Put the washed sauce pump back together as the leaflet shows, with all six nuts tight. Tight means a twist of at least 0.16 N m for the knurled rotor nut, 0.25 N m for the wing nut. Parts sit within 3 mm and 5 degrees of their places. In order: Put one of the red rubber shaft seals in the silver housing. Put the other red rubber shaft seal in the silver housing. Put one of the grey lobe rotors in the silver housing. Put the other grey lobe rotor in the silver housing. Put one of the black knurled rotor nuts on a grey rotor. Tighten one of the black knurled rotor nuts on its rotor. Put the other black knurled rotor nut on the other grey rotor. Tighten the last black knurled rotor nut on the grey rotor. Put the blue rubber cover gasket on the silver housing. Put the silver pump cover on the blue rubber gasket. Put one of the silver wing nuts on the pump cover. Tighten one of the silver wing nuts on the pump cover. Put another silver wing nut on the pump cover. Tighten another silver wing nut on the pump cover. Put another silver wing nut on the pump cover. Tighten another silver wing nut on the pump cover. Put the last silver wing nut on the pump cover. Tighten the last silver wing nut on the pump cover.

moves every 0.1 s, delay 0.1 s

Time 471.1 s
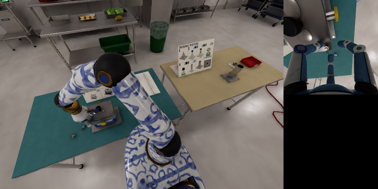C554 R415658313499600501462500407045t500468647i526515646m474515647e480547307 E480554

R495500480
R488501483t500503499
R482500490t500505499
R478500499t500507499
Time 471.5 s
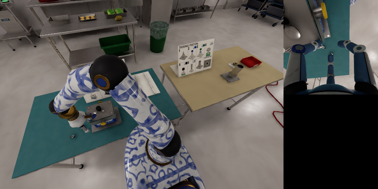C554 R411659306501600501462501408047t500465647i526515646m474515647e476548305 E480554

R478500510t500507499
R485500518t500504499
R496500521
R506501521t500498500
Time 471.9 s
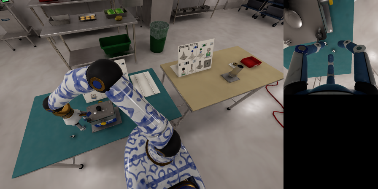C554 R405659312500600500462500407041t500474645i526515646m474515647e474552308 E480554

R514500516t500496501
R520500509t500495501
R521500498t500494502
R518500490
